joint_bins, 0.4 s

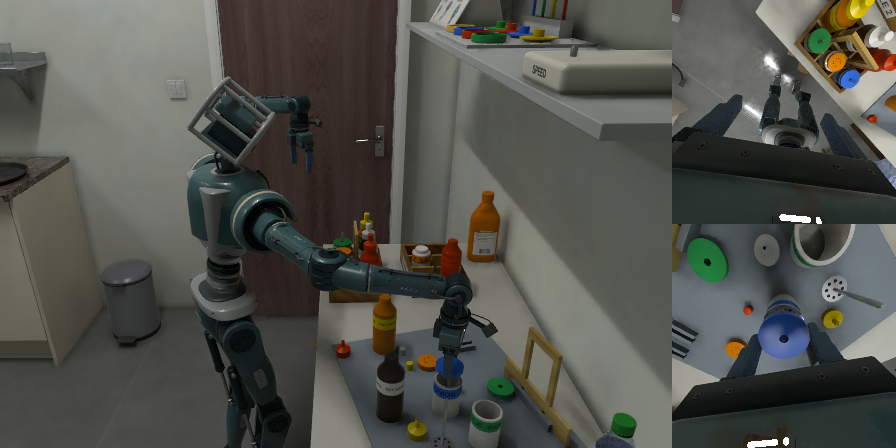R joints 55 89 -59 51 92 -87 14, 294 -742 151, -1 0 -100, -79 -61 1, 64. L joints 135 36 -96 108 131 -98 74, 334 114 416, 0 0 -100, 0 -100 0, 110. Torso joints 498. Base. Camera -451 -1493 982, 45 79 -41, 86 -50 -1

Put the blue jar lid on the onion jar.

117 124 121 124 138 144 126 126 128 128 128 128 128 128 128 255 128 128 128 128
